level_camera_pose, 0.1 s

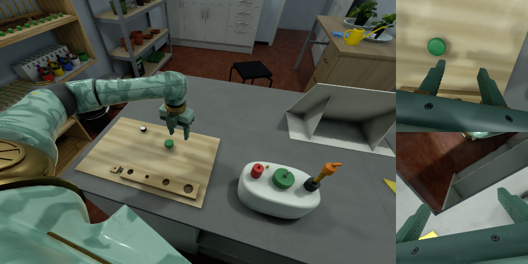R 369 408 -57, 0 100 0, -82 0 57, 110. L -72 477 430, 0 100 0, 91 0 -41, 53. Base. Head 35 47. Camera 597, 0 74 68, 100 0 0
R592602236500600500418500557110 L482619357500600500591500459053 B500500500 E500500

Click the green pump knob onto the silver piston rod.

L473625362500600500595500468053
